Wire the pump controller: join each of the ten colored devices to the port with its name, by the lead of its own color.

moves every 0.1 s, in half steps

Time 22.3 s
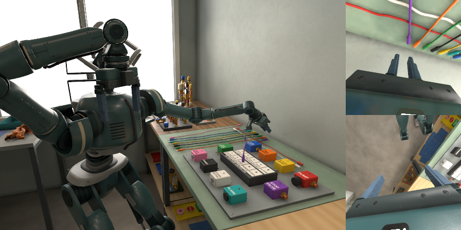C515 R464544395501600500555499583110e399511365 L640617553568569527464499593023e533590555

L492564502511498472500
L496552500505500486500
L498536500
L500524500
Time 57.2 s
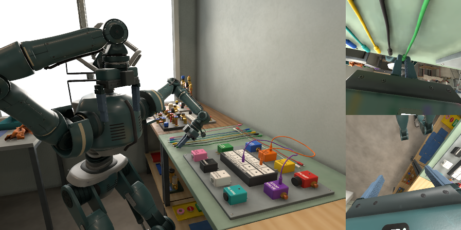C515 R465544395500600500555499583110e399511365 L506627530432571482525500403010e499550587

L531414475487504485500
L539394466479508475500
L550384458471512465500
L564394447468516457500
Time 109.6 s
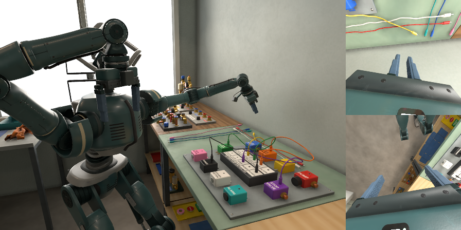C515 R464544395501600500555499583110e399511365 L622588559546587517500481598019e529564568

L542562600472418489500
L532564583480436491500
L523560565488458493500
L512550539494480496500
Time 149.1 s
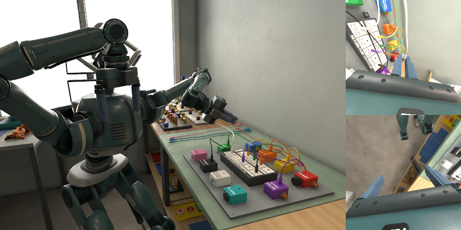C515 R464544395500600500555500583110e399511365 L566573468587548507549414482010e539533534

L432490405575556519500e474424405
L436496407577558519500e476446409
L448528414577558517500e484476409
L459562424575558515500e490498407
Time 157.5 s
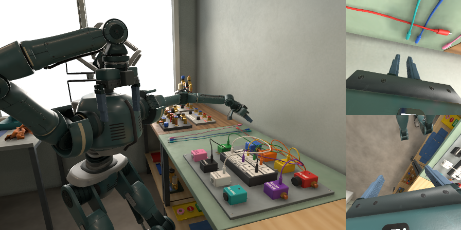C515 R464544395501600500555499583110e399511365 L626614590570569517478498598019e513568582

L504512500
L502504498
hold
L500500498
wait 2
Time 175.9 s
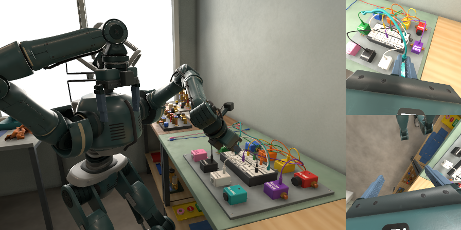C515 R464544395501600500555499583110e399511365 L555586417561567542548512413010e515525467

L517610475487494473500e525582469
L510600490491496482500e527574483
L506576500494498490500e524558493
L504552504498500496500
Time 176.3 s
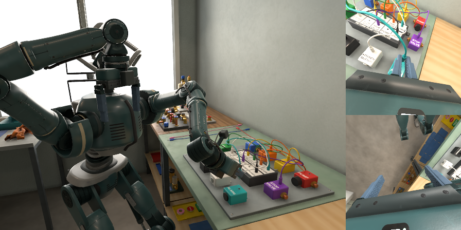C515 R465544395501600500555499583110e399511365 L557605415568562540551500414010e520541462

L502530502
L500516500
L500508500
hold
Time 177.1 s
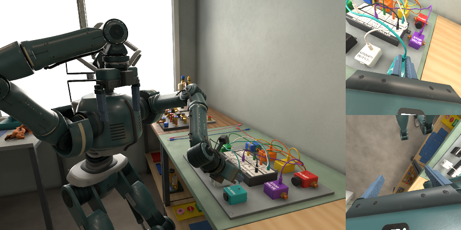C515 R464544395500600500555499583110e399511365 L557608415568562540551500414010e521544462

hold
L500508500
L500516500
L500518500
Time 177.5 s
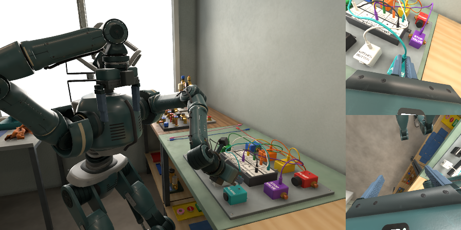C515 R464544395500600500555499583110e399511365 L557611415568562540551500414010e521545461

L500516500
L500516500
L500518500
L500516500e508522498
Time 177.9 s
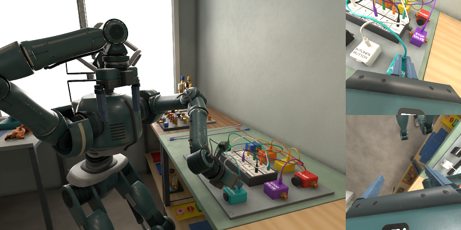C515 R464544395501600500555499583110e399511365 L557614415568562540551500414010e521547461

L500516500e508522500
L500520500e504518498
L500522500
L500526500
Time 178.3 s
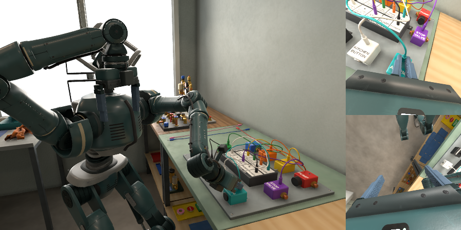C515 R464544395501600500555499583110e399512365 L557616415569561540551500414010e522551461

L500526500
L500528500500500504500
hold
hold
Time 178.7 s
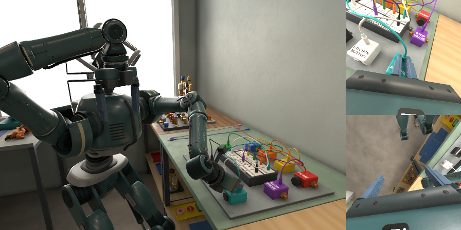C515 R464544396501600500555499583110e399512365 L557616415570559541551500414010e521552460

L498512500500500504500
L500500500500500500500
L500496500
hold
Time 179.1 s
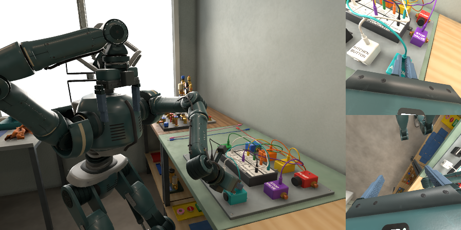C515 R465544395500600500555499583110e400512365 L557616415569559541551500414010e521551460

hold
hold
L500500500500500500500
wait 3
L500500500500500500510
L500500500500500500509
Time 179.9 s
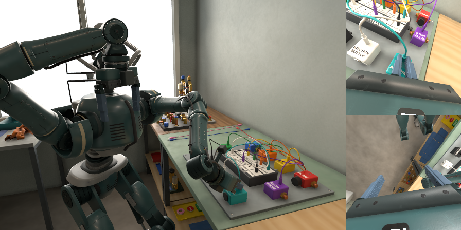C515 R464544395501600500555499583110e399512365 L557616415569559541551500414013e522551460

hold
hold
L498500500
L490490496
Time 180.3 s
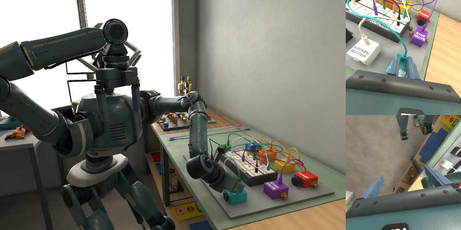C515 R464544395500600500555499583110e399512365 L557616415569559541551500414019e522551460

L479476487
L471450485498496498500
L469422485494492496500
L478394493486484493500
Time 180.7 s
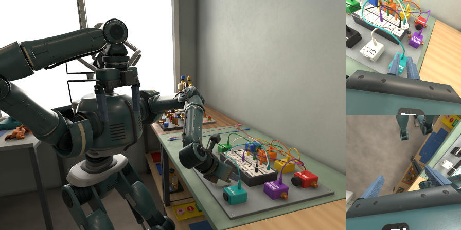C515 R464544395500600500555499583110e399512365 L552605412569559542554497416019e519546459

L490376504476472489500e487436515
L507376528471464485500e497428532
L518388553469462483500e504420550
L532418583467460483500e513414571
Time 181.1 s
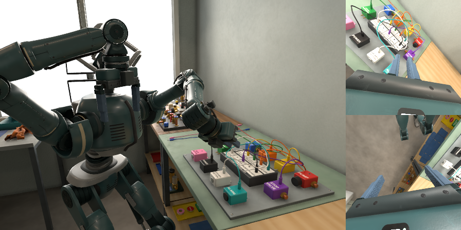C515 R464544395500600500555499583110e399512365 L553576420564562546573470438019e518530466

L541456608467456481500e522424589
L547484624467452479500e536448600
L547502626465448476500e542470602
L547508626465446474500e538480604
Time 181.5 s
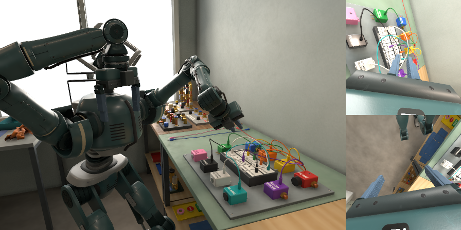C515 R464544395501600500555499583110e399512365 L562573444558564551581448473019e525518488

L547506624465446474500e530488603
L547506626467444473500e524494603
L545506626467442471500e526508605
L545506626469442469500
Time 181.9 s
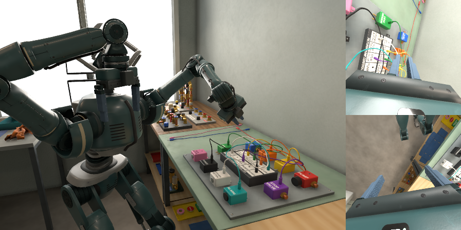C515 R464544395501600500555499583110e399512365 L573575475547567557566430528019e531517511

L545506626471442467500
L543504624471440467500
L543504624473440465500e496518592
L545506626475440465500e494526588
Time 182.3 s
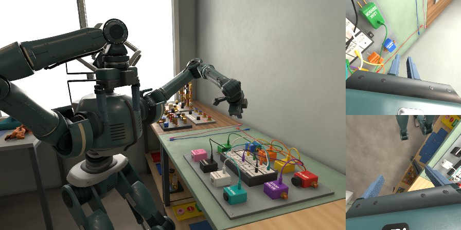C515 R464544395501600500555499583110e399512365 L583576503538569562525428565019e532521534

L543506626477440465500e498546590
L541506626480442463500e498558586
L541508624482442463500e497566578
L541514622484442463500e495574570
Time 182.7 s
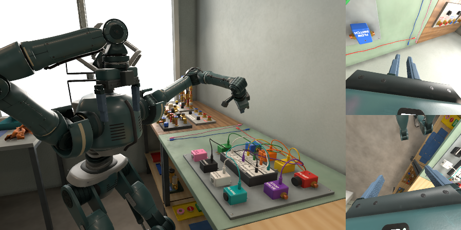C515 R464544395501600500555499583110e399512365 L592578531528570565473440576019e532533553

L539524624486442463500e493574560
L537532626488444463500e490568552
L535540622490446464500e490562540
L535548618492448464500
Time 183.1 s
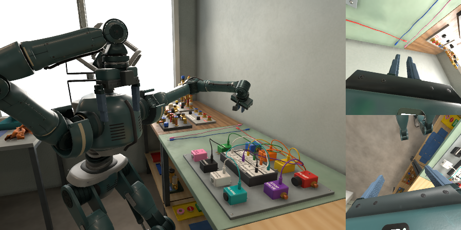C515 R464544395501600500555499583110e399512365 L599586559518570569429461559019e530548564

L535554618492450464500
L533556614493454466500
L533558616495454468500
L535560612497458470500e514526489
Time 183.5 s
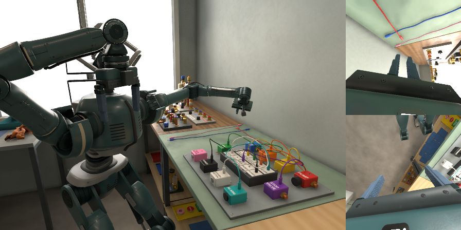C515 R464544395501600500555499583110e399512365 L606599585509570571405484528019e529555567

L535562610497462472500
L528562593499472478500
L523556569499482484500
L516548539498492490500
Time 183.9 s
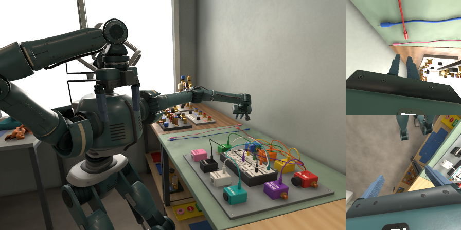C515 R464544395501600500555499583110e399512365 L611612605504569572400498508019e534561561

L509540514
L506526502500502498500
L504514500
hold
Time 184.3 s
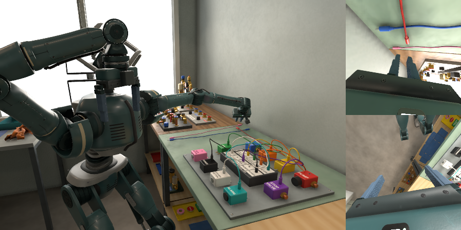C515 R464544395501600500555499583110e399512365 L611617607506569572400500508019e535563560

hold
hold
hold
L500512502504502500507
L500526504508502500500
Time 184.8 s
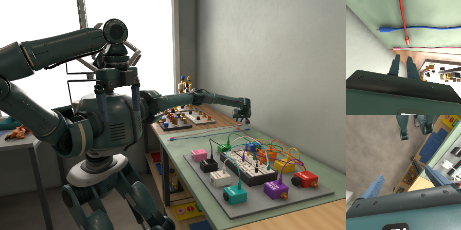C515 R464544395501600500555499583110e399512365 L611617607506568573400500509020e535564560

L500540506512502501500
L502548504514502499500
L500544502510502498500
L500532500
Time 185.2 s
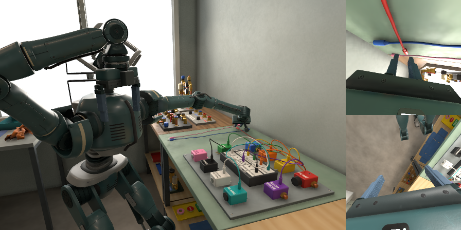C515 R465544395500600500555499583110e399512365 L612627607508562578401499510026e537568557

L500522500500500500500
L500516500
L500508498
L500504498
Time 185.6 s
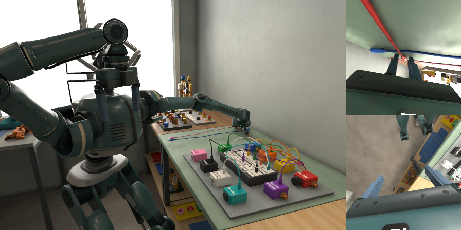C515 R464544395501600500555499583110e399512365 L611630608508561579401499510026e538571556

hold
hold
L500504500500500500474
hold
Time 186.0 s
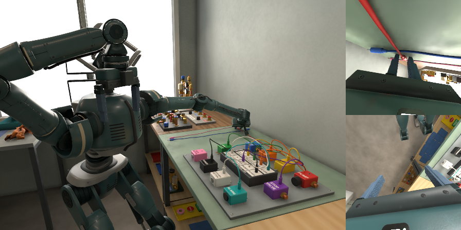C515 R464544395501600500555499583110e399512365 L611630608508561579401499510023e538571555

hold
L502504500
hold
hold
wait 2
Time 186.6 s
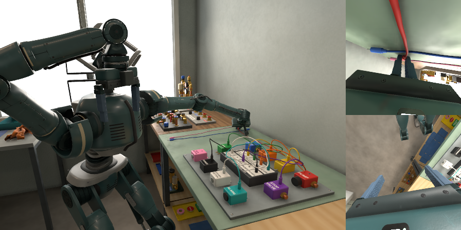C515 R464544395501600500555499583110e399512365 L611630608507561579400499510010e538571555

L500488502
L500468506
L491440518500500498500
L483420529500498494500
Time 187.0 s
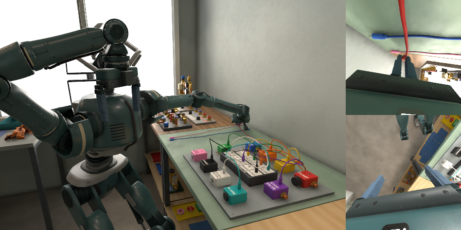C515 R465544395500600500555499583110e399512365 L610621610508561579401501510010e535567560

L470410551501498488500
L461408566503498484500
L457410576505496480500
L459412578505496478500
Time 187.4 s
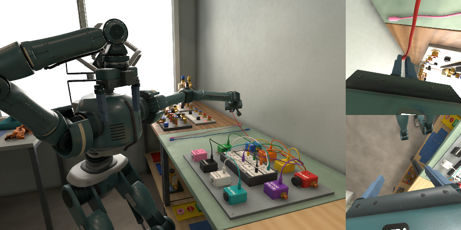C515 R464544395500600500555499583110e400512365 L602601624515559580401514508010e521564576

L459410578505496476500
L461406576503496476500
L467402571503498476500
L473400567503498478500
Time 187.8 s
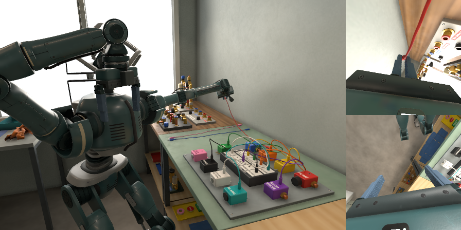C515 R464544395500600500555499583110e399512365 L594580640523554581405531507010e510568584

L477396565503498480500
L479394563503498482500
L484406553503498486500
L488424540502500492500
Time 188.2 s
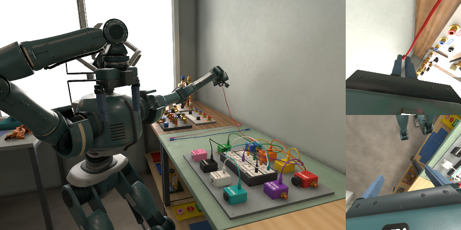C515 R464544395500600500555499583110e399512365 L590559653528551581409542505010e512565583

L493448528
L495468518
L498486508
hold
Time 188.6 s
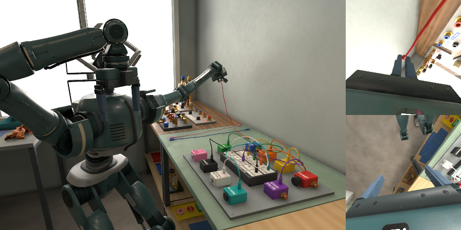C515 R464544395500600500555499583110e399512365 L588553656529550582410542506010e515562581

L502500500
hold
hold
hold
L489500488
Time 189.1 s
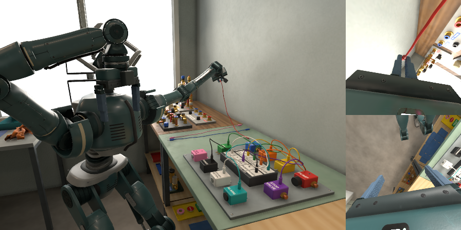C515 R464544395501600500555499583110e399512365 L589553656529550582410542506010e515562580

L475502471
L456508452500508508500e455548524
L439510431501516520500
L426514415505526532500
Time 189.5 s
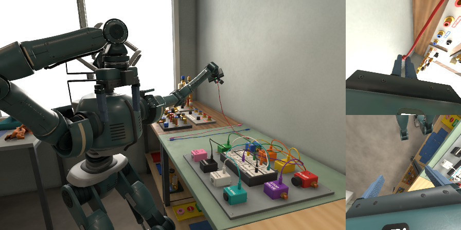C515 R464544395500600500555499583110e399511365 L580554645531551580408536512010e506571586

L414516404508536544500
L412516400508544550500
L416516400508548552500e450536510
L426516413510548550500
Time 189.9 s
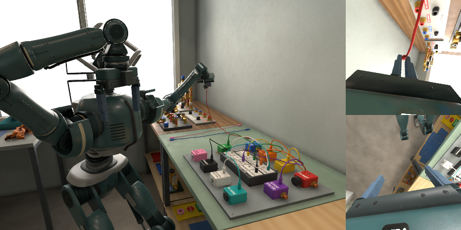C515 R464544395500600500555499583110e400512365 L561557624536557574410502543010e492581590

L437514427510546546500
L443516432512548545500e433484517
L441518423516562551500e409464522
L444518416520572557500e413456516
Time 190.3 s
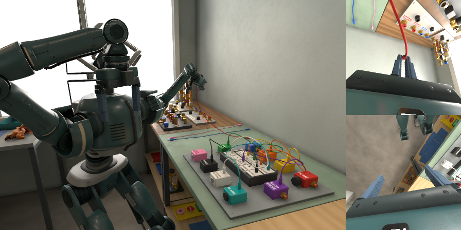C515 R464544395500600500555500583110e400512365 L548561607542564565438467572010e477579593

L466520402524578557500e425440511
L497522392526580555500e448414508
L527520383524576549500e484398503
L547520378522570541500e522396497
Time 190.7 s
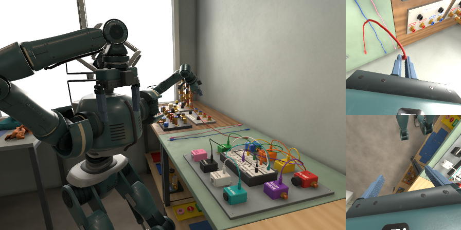C515 R464544395500600500555500583110e400512365 L546565585548571552503439579010e467562595

L557520374521568535500e549398488
L558518370521566533500e575414481
L552516370521564529500e601454478
L546518370523566527500e621498477
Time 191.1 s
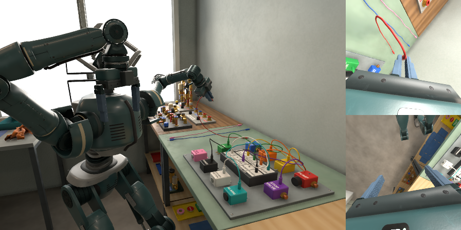C515 R464544395501600500555499583110e399512365 L558568557551576540554435554010e483545591

L535516379521562523500
L527514385521558519500
L516510415515546513500
L508508454508526506500
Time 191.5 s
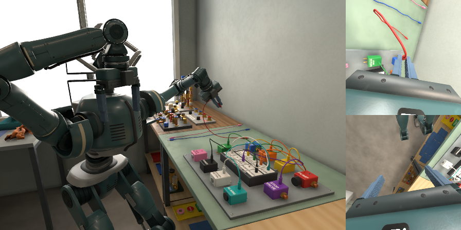C515 R465544395500600500555500583110e399512365 L564571533555578529578440515010e510555583

L503504476504514504500e531526483
L501504480504512504500e512496489
L501504478506512504500e502472494
L501502476506512502500
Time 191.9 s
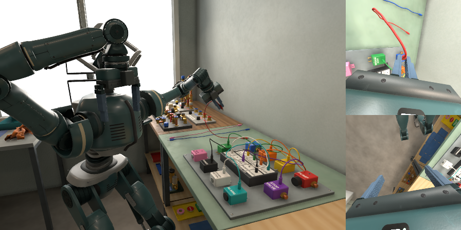C515 R465544395500600500555499583110e399512365 L564572529555579527581441506010e514555581

L503502476504512502500
L503502476504514502500
L503502476504514504500
L503502478504512504500e492458492
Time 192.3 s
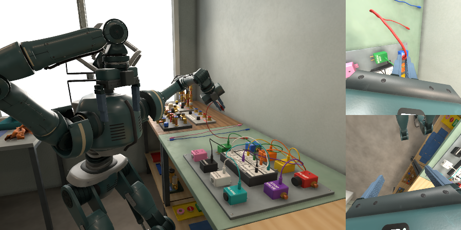C515 R464544395500600500555500583110e399512365 L565573522556579524582444494010e512545579

L503502478504512502500e492460492
L504504464508522504500e499452482
L505510424520548509500
L507514388530570511500
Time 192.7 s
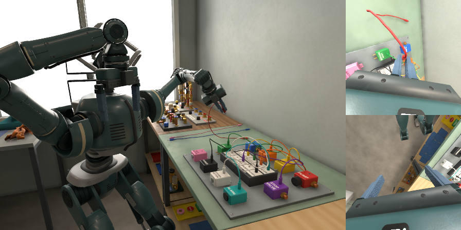C515 R464544396500600500555500583110e399511365 L566574513557580519581449472010e512532574

L507518372532582509500
L509518372532586507500
L517518375534584503500
L525520373534584499500
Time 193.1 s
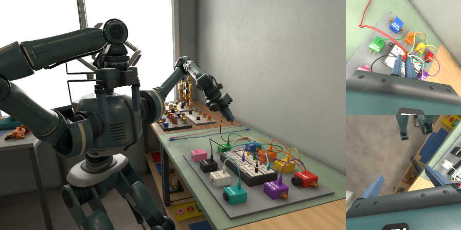C515 R464544395500600500555500583110e399511365 L568579484559581504548469418010e520517554

L533522373532580497500e548498412
L537532379528572495500e563534423
L538560398526564493500e569556435
L535582423522554491500e558558444
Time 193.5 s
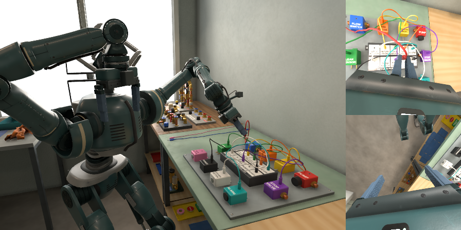C515 R464544395501600500555499583110e399512365 L575588458559580490496491400010e532521535

L522588457516540493500e540548464
L511580484508524494500
L506558498504512496500
L502540502
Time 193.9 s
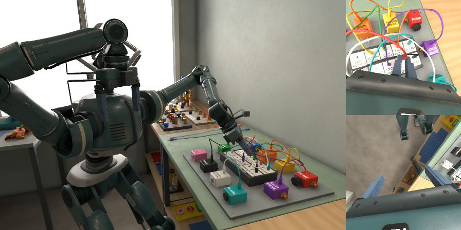C515 R464544395501600500555499583110e399512365 L578605452559579484475500403010e539529529

L500522502
L500510502
hold
hold
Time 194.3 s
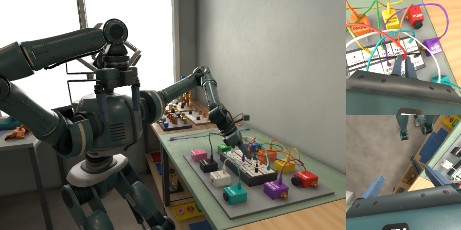C515 R464544395501600500555499583110e399512365 L577608452559579484474500403010e539531528

hold
hold
hold
hold
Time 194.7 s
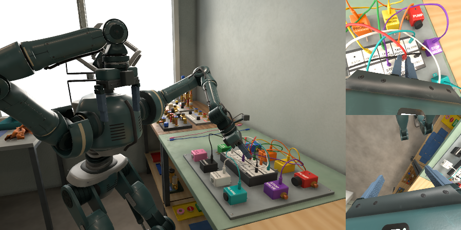C515 R464544395501600500555499583110e399512365 L577608452559579484475500403010e539531528

hold
hold
hold
hold
L498506494500502500500
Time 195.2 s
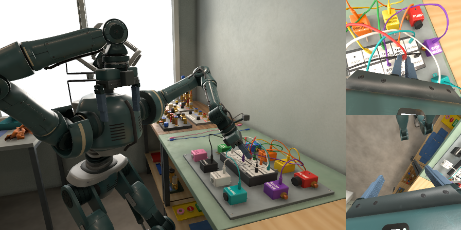C515 R464544395501600500555499583110e399512365 L578608452559579484475500403010e539531528

L496512490
L496514494502502498500
L498512498
L500512500500500500500
